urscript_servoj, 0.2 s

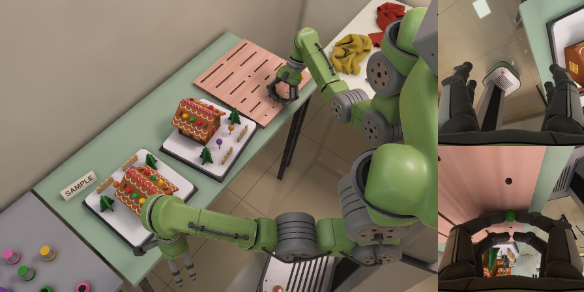R joints 48 -19 67 52 87 -149 -143, 385 -382 8, 13 45 -88, -96 29 0, 13, tips 18 -15 130, 18 14 130, -18 10 129, -18 -10 129. L joints 20 -20 92 44 111 159 -132, 460 337 136, 0 0 -100, 74 -67 0, 126, tips 18 74 147, 18 -74 147, -18 -74 147, -18 74 147. Torso joints 712. Base. Camera 236 586 1100, 21 -52 -83, -92 -38 0
servoj([0.8339, -0.3309, 1.1744, 0.8993, 1.5099, -2.5945, -2.4954]) # right
rq_move(229) # right
set_thumb([0.018, -0.015, 0.130]) # right
set_index([0.018, 0.014, 0.130]) # right
set_middle([-0.018, 0.010, 0.129]) # right
set_ring([-0.018, -0.010, 0.129]) # right
servoj([0.3545, -0.3429, 1.6052, 0.7735, 1.9329, 2.7709, -2.3026]) # left
rq_move(0) # left
set_thumb([0.018, 0.074, 0.147]) # left
set_index([0.018, -0.074, 0.147]) # left
set_middle([-0.018, -0.074, 0.147]) # left
set_ring([-0.018, 0.074, 0.147]) # left
set_torso([0.712])
set_base([0.000, 0.000, 0.0000])

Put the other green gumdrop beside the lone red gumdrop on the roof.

servoj([0.8354, -0.3358, 1.1935, 0.8898, 1.5222, -2.6068, -2.4838]) # right
rq_move(255) # right
set_thumb([0.018, -0.013, 0.129]) # right
set_index([0.018, 0.011, 0.130]) # right
set_ring([-0.018, -0.010, 0.128]) # right
set_base([0.000, 0.000, 0.0001])
